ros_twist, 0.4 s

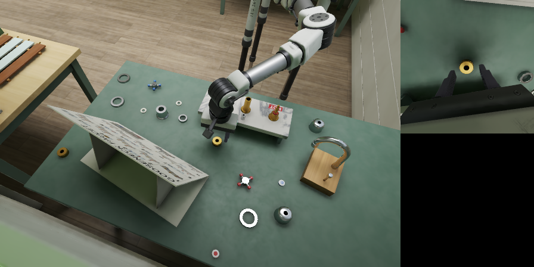R 880 -20 42, 1 -1 -100, 20 -98 1, 54. Base. Camera 1284 115 719, -48 -24 -84, -44 90 0

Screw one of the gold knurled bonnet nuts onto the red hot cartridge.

twist: {linear: {x: 0.006, y: 0.005, z: -0.057}, angular: {x: -0.01, y: 0.02, z: 0.02}}
gripper: {position: 0.014}
cmd_vel: {linear: {x: 0.000, y: 0.000}, angular: {z: 0.000}}
